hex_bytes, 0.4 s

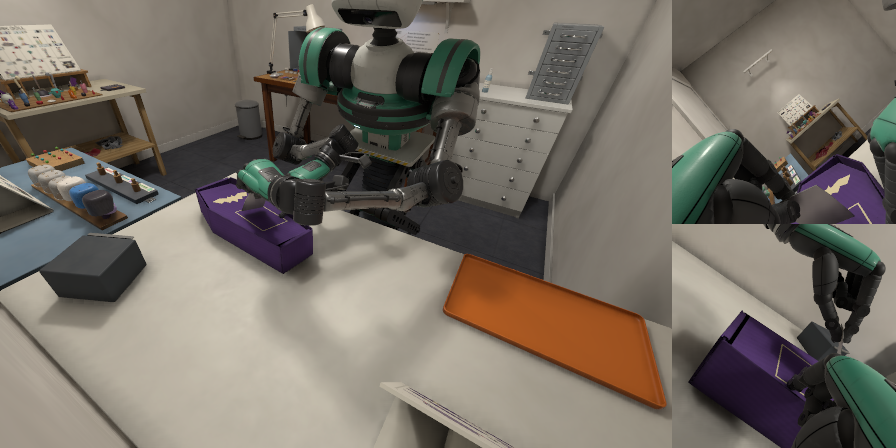R -82 436 640, -26 93 -25, -67 -36 -65, 70, tips 15 -12 123, 15 101 125, 6 44 74, -10 41 66, -21 39 59. L -167 345 583, -47 75 46, 48 66 -58, 0, tips 15 -42 124, 17 -51 125, 6 -45 63, -10 -43 56, -22 -42 51. Base. Camera 1272, 2 59 81, 100 -3 0

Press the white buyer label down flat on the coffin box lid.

80A82077D8008008004EC8008008007FC8387F080080080080080080080080080085380784E8CA6BB64BFFF800800800800800800800800800800800800800800800800800800
